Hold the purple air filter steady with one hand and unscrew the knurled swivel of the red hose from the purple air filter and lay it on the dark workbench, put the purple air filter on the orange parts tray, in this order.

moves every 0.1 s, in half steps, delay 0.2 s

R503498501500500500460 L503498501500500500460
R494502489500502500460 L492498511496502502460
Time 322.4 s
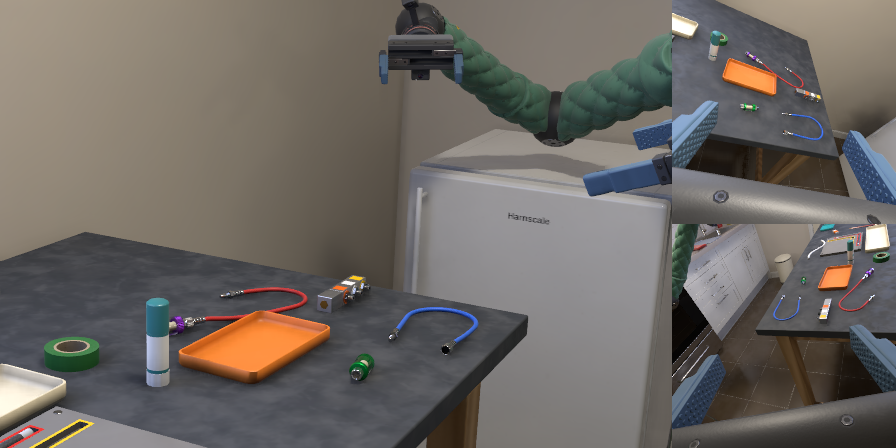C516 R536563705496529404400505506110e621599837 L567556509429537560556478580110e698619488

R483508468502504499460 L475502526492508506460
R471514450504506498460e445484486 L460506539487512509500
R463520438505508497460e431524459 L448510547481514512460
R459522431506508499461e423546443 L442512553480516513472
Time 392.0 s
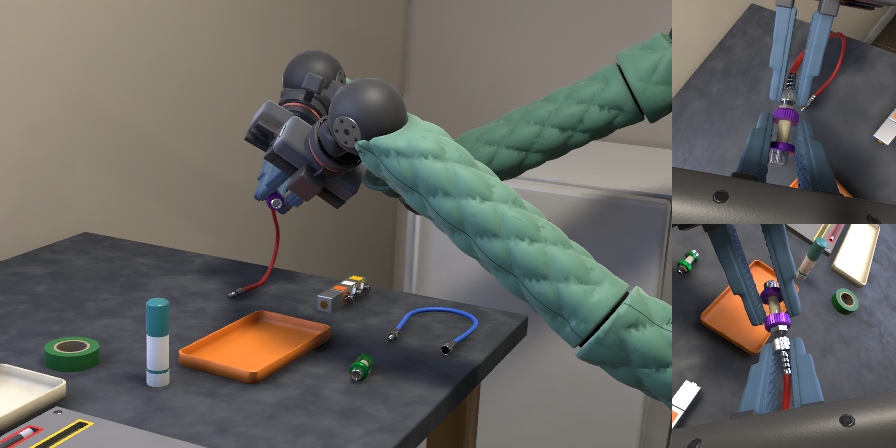C516 R479590598470557423419442489012e546613739 L481589591449561561582557511020e612618520

R501488502482500618500e574594513
R504490500484500608500e581600487
R507490501487500583500e572588465
R505494502491500552500e548558466
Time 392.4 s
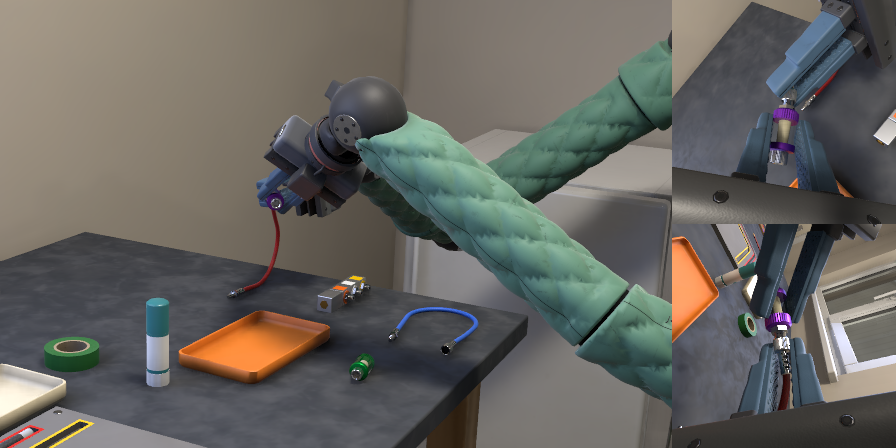C516 R478588598440498420502400501012e565637745 L481589591449562560582557511021e612618520

R505498502496500522500
hold
hold
R503498501497498499500
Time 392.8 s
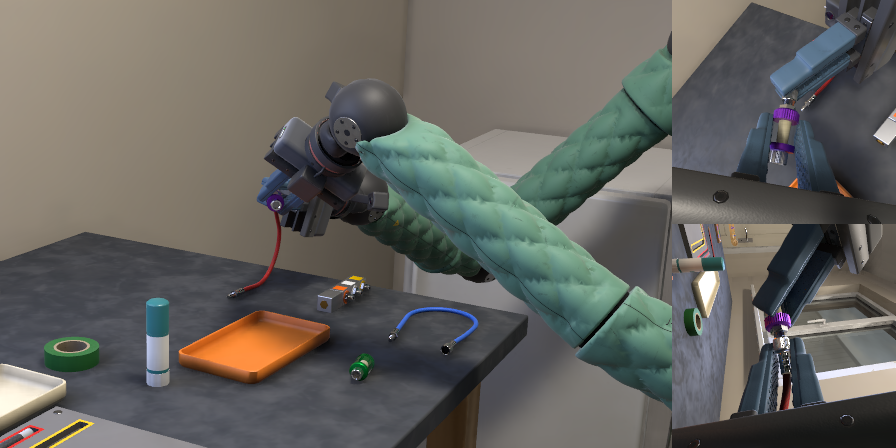C516 R479587598442481420526404504012e572645741 L481589591449561561581557511020e612618520

hold
hold
R501496502500500500500
hold
hold
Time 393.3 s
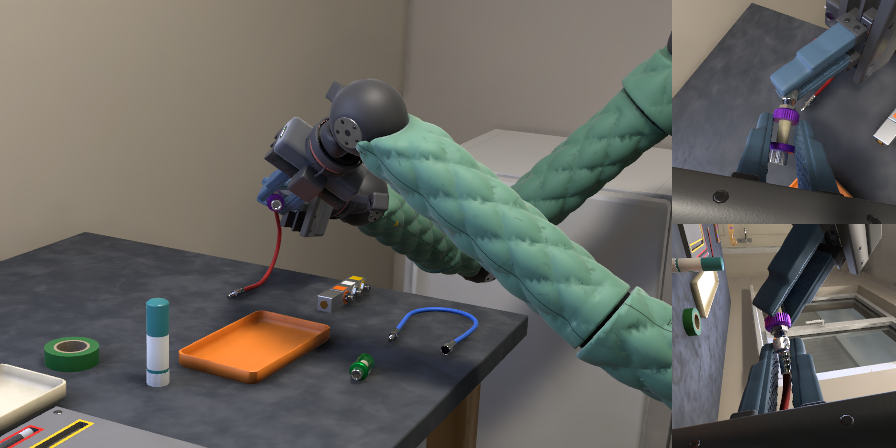C516 R478587598443480420527404504012e572645741 L481589591449561561581557511020e612618520

hold
R504498503499500498510
R504498503499500498508
hold
hold
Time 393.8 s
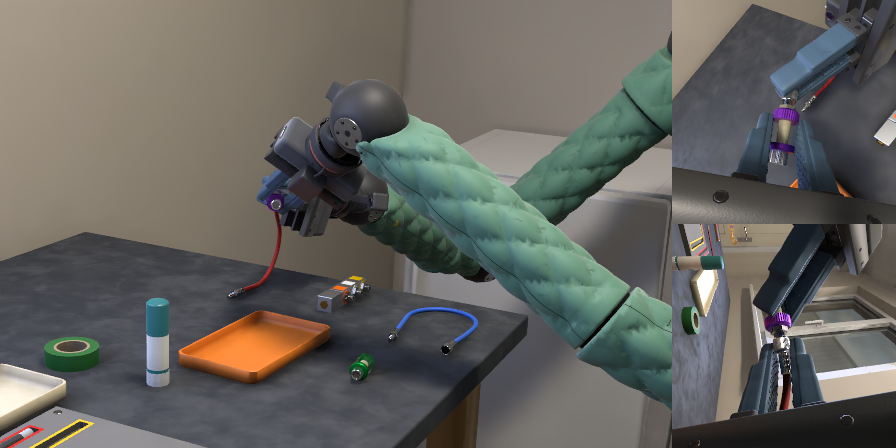C516 R479587598443480420528404503021e572645741 L481589591449561561581557511020e612618520

R499500503498498496500
R498500501499498476500
R500502500504498453500e477480494
R502502499511498426500
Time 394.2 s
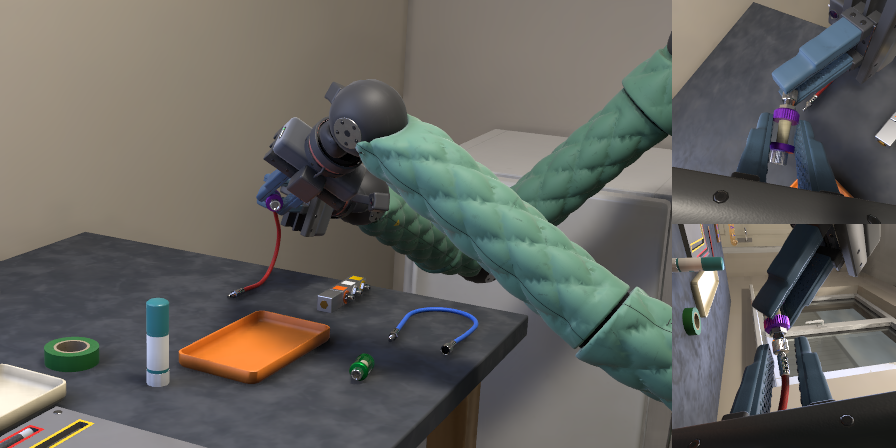C516 R478588598443482420525403504020e571644741 L481589591448561560581557512020e612618520

R503504501515498404500
R504504503515500391500
R506506503518498382500
R508506503519496382500
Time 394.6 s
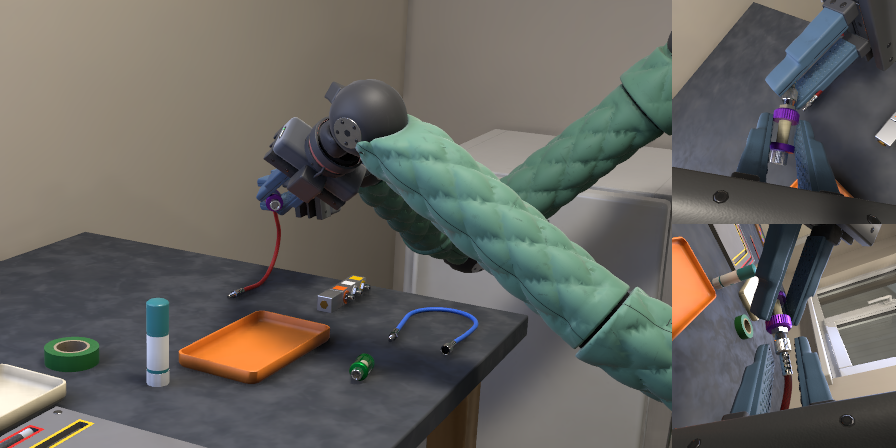C516 R478589598445522420467406497020e561635737 L481589591448561560581557512020e612618520

R509500504520498379500
R513500502520498379500e447430412
R513498504518498380500e459440404
R513496502518496380500e471448402
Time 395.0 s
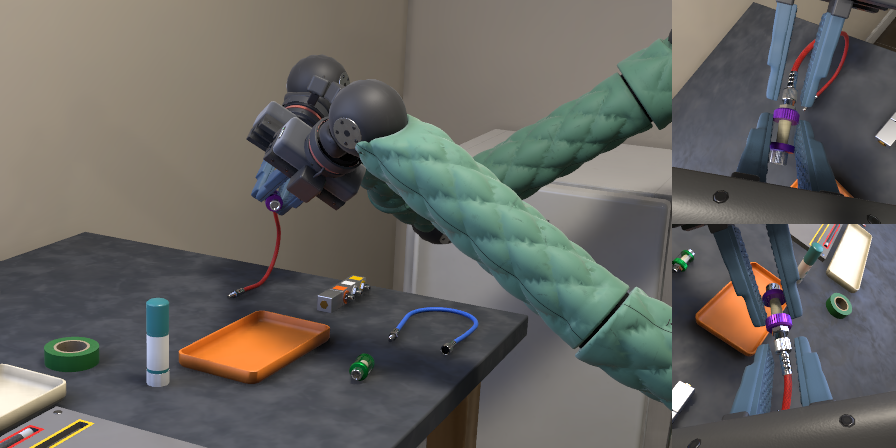C516 R479591598480562424411456488020e550622729 L481589591448561560581557512020e612618520

R511494503518498380500e478452401
R511492503518498382500e487462403
R509490504517498381500e496472407
R510490502517498381500e506484411
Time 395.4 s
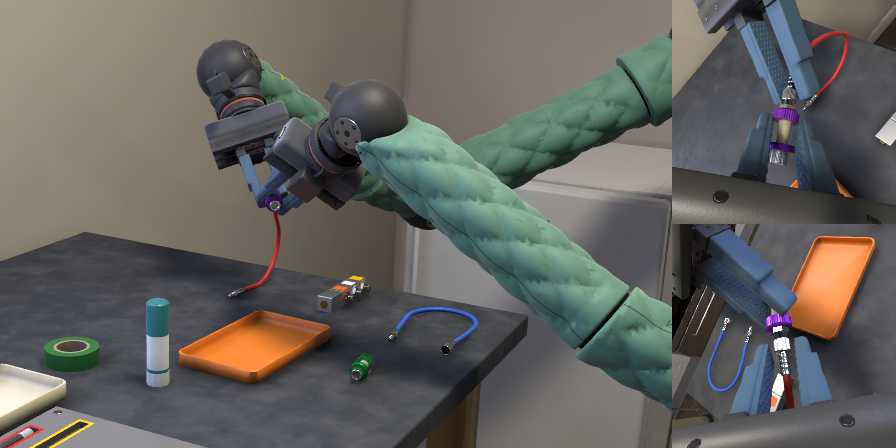C516 R482590598540563434411543486020e544612710 L481589591448561560581557512020e612618520

R508490503517498381500e514500423
R505490502516498397500e512506453
R504492503512498419480e503502492
R502492504506500452500e495494507
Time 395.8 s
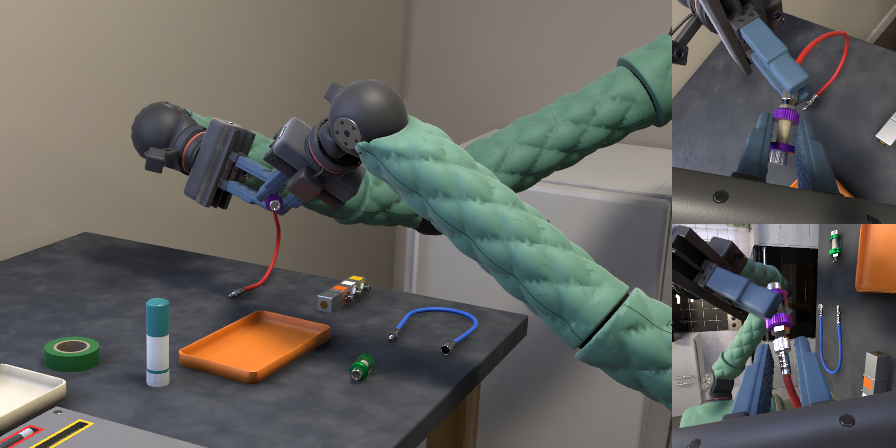C516 R483588598580508441487599496020e547612693 L481589591448561560581557512020e612618520

R501496506504500478500e494488501
R502496504
hold
R501498502498502517500
